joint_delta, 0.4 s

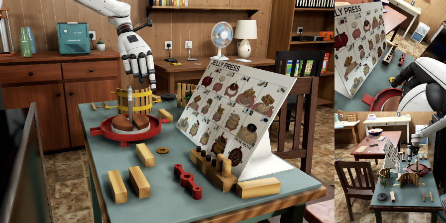R joints -15 18 94 -67 93 98, 633 -4 191, 16 -3 -99, -10 -100 1, 83, tips 22 -5 177, 21 137 179, 8 62 105, -14 57 94, -30 55 84. Torso joints 400. Base. Camera 225 -959 414, 44 84 -31, 89 -46 0

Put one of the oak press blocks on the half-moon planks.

R488636392508472536499t500500500i500500499m500500500r500500500l499501500 B500500500
